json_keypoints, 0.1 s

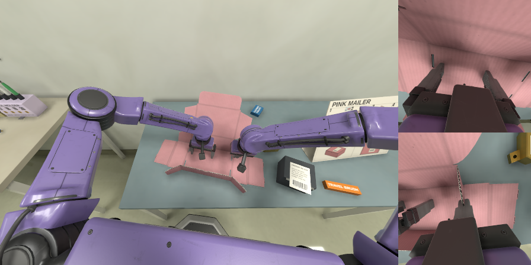R 444 -129 59, 25 5 -97, -1 -100 -6, 2. L 458 33 15, 1 0 -100, -11 -99 0, 94. Base. Camera 119 9 616, 62 7 -78, 12 -99 0
{"right": {"points": [414.5, -135.4, 175.4, 444.3, -118.0, 60.0, 444.1, -140.2, 58.7]}, "left": {"points": [456.8, 33.2, 134.9, 451.3, -23.5, 15.0, 464.4, 89.7, 14.9]}, "base": [0.0, 0.0, 0.000]}

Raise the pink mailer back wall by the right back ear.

{"right": {"points": [375.1, -123.2, 138.8, 430.8, -115.5, 32.3, 429.8, -135.7, 32.3]}, "left": {"points": [458.3, 34.2, 128.4, 452.8, -22.6, 8.4, 464.9, 90.8, 8.3]}}
